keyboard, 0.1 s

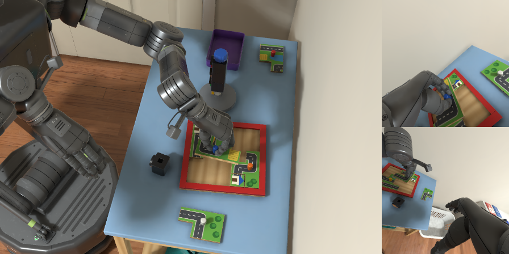R -239 879 532, 0 100 0, 88 0 -48, 96, tips 15 -12 123, 21 106 124, 4 106 125, -13 107 122, -28 104 102. L 70 1043 650, 0 100 1, -97 0 24, 7, tips 15 -35 124, 24 -55 126, 6 -59 126, -10 -41 63, -21 -39 57. Base. Camera 1162, 0 82 57, 100 -1 0

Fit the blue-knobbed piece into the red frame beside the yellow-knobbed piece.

L> a7 f15 s9 q3 x7
